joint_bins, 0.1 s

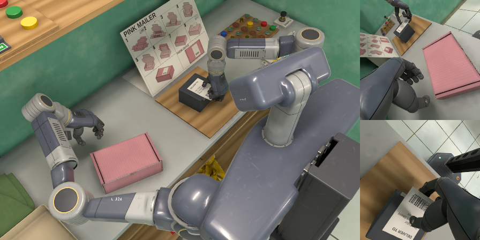R joints 64 91 -95 99 92 -87 -151, 455 -310 92, 57 6 -82, -82 -9 -57, 42, tips 15 18 125, 24 75 126, 6 75 125, -10 41 66, -21 39 60. L joints 32 86 -75 50 113 -94 -81, 569 180 158, 1 3 -100, 20 98 3, 39, tips 15 -20 124, 21 -74 126, 4 -74 126, -12 -75 122, -27 -76 109. Torso joints 545. Base. Camera -130 490 1117, 43 -46 -78, -74 -68 -1

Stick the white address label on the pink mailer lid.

128 129 129 128 129 127 128 83 128 130 128 128 126 128 128 126 128 128 128 128 128 128 128 128 128 128 128 128 128 128 103 128 128 128 128 128 128 128 128 128 128 128 128 128 128 128 128 128 128 128
